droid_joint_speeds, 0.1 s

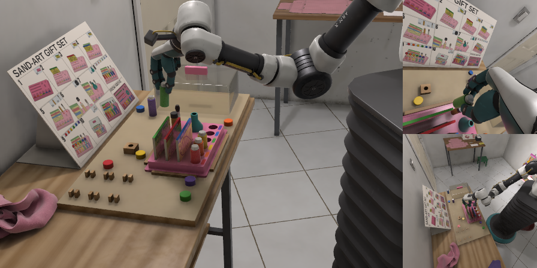R joints 16 26 103 -11 -101 63, 453 -462 1032, 7 -4 -100, 34 -94 6, 17, tips 15 29 124, 24 61 125, 7 61 125, -10 42 56, -22 41 51. Torso joints 453. Base. Camera 646 716 1541, -20 -85 -48, -96 26 -5

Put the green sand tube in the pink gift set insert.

[-0.64, -0.01, 0.79, -0.14, -0.16, 0.26, 0.98, 0.000, 0.000, 0.000, 0.000, 0.000, 0.000, 0.000, 0.000, 0.000, 0.000, 0.000, 0.000, 0.000, 0.000, 0.000, 0.000, 0.000, 0.000, 0.00]
